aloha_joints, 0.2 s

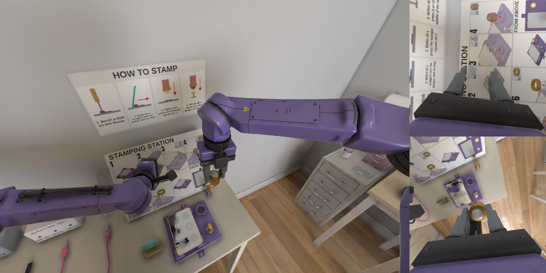R joints 130 23 70 101 96 98 24, 432 -32 1086, 0 0 -100, 25 -97 0, 38. L joints 108 60 60 136 -10 80 -12, 546 178 1022, 93 -3 -36, -36 -2 -93, 50. Torso joints 737. Base. Camera 137 -1 1466, 78 -1 -62, -1 -100 0
[1.892, 1.047, 1.050, 2.367, -0.172, 1.400, -0.203, 0.54, 2.276, 0.404, 1.215, 1.764, 1.677, 1.715, 0.419, 0.41, 0.737, 0.000, 0.000, 0.000]

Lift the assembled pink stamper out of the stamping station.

[1.897, 0.949, 0.973, 2.368, -0.478, 1.433, -0.292, 0.54, 2.364, 0.497, 1.220, 1.825, 1.694, 1.801, 0.392, 0.33, 0.737, 0.000, 0.000, 0.000]
